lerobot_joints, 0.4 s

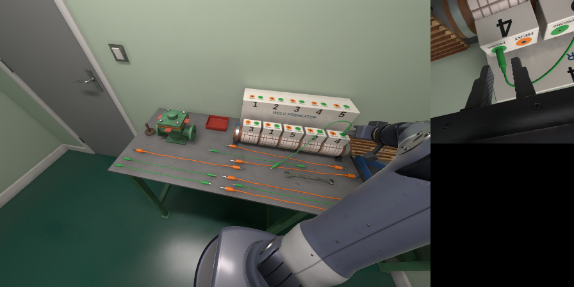R joints 42 28 81 48 42 -69, 561 -307 1035, 75 -1 -66, 3 100 2, 27. Torso joints 429. Base. Head 12 48. Camera 18 169 1453, 65 14 -74, 21 -98 0
{"j1.pos": 42.4, "j2.pos": 27.8, "j3.pos": 81.1, "j4.pos": 48.2, "j5.pos": 42.0, "j6.pos": -69.1, "grip.pos": 25, "t1.pos": 429.1, "forward.pos": 0.0, "left.pos": 0.0, "turn_left.pos": 0.0, "pan.pos": 12.0, "tilt.pos": 48.0}

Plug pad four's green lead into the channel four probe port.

{"j1.pos": 38.8, "j2.pos": 18.4, "j3.pos": 81.7, "j4.pos": 21.6, "j5.pos": 49.4, "j6.pos": -36.2, "grip.pos": 34, "t1.pos": 429.0, "forward.pos": 0.2, "left.pos": 0.0, "turn_left.pos": 0.0, "pan.pos": 12.0, "tilt.pos": 48.0}
